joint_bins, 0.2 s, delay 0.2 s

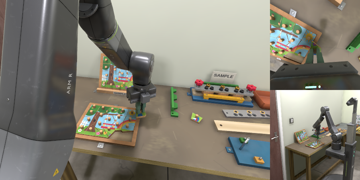R joints 10 40 96 0 43 -43, 498 -142 871, 0 0 -100, 55 -84 0, 10. Torso joints 449. Base. Camera 27 -186 1331, 79 12 -60, 16 -99 2

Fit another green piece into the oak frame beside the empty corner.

124 123 139 129 123 101 1 128 128 128 128
